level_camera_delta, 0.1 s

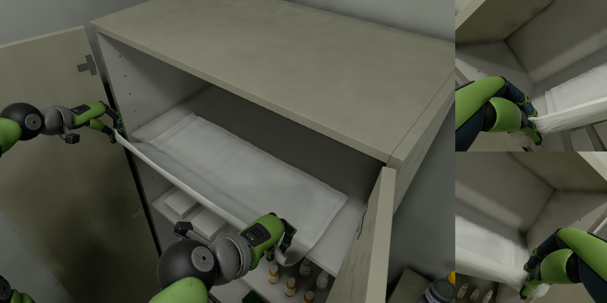R 73 574 333, 29 93 23, 74 -37 56, 2, tips 15 31 146, 23 46 145, 6 49 144. L -325 572 683, 18 93 32, -47 36 -80, 0, tips 15 -34 147, 23 -50 143, 6 -49 143. Camera 1924, -2 68 73, 100 3 0

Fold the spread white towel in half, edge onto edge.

R497494497498500502498t501516499i497490495m500494498 L497494496498500501500t501487499i497508497m500504498
